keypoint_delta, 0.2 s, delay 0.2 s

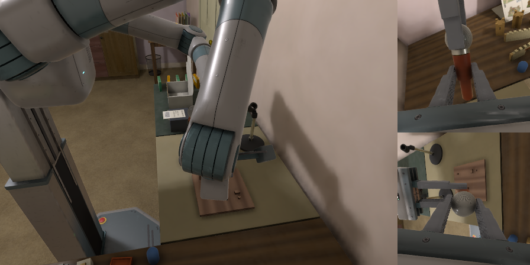R 54 411 409, 15 77 62, -7 63 -77, 48. L 63 456 449, 7 59 -81, -99 16 3, 32. Base. Camera 1494, 0 58 81, 100 0 0

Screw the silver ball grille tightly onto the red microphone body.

R500500500549515469453484533 L500500501529494498469503499 B500500500
